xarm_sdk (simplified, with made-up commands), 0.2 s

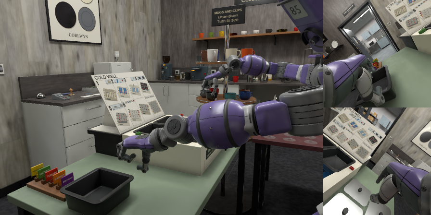R 569 -420 242, 17 -2 -98, 98 -8 17, 22, tips 15 21 124, 15 73 126, 7 44 74, -10 40 66. L 724 354 112, 40 -5 -92, -91 8 -40, 29, tips 16 -17 107, 16 -77 108, 6 -44 75, -10 -40 66. Base. Camera 420 963 426, 30 -93 -19, -95 -30 -2
right.set_servo_cartesian([569.2, -420.1, 242.2, 169.9, 0.2, 85.0])
right.set_gripper_position(196)
right.move_thumb(15.0, 21.2, 124.5)
right.move_index(15.2, 72.9, 125.6)
right.move_middle(6.7, 43.8, 74.1)
right.move_ring(-10.0, 40.2, 65.8)
left.set_servo_cartesian([723.8, 354.2, 112.4, -156.5, -0.7, -95.2])
left.set_gripper_position(256)
left.move_thumb(15.5, -16.7, 106.7)
left.move_index(15.9, -77.4, 107.7)
left.move_middle(6.5, -43.9, 74.6)
left.move_ring(-9.9, -40.2, 65.6)
base.move(0.0, 0.0, 0.0)

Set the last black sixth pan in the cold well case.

right.set_servo_cartesian([569.3, -420.2, 242.1, 170.0, 0.2, 85.0])
right.move_thumb(15.2, 21.2, 124.8)
right.move_index(15.4, 73.0, 125.7)
right.move_middle(6.7, 43.8, 74.2)
right.move_ring(-10.0, 40.5, 66.2)
left.set_servo_cartesian([730.4, 392.8, 99.1, -156.6, 0.0, -95.2])
left.move_thumb(15.7, -16.4, 107.3)
left.move_index(15.8, -77.4, 107.8)
left.move_middle(6.5, -43.8, 74.8)
left.move_ring(-9.9, -40.1, 65.6)
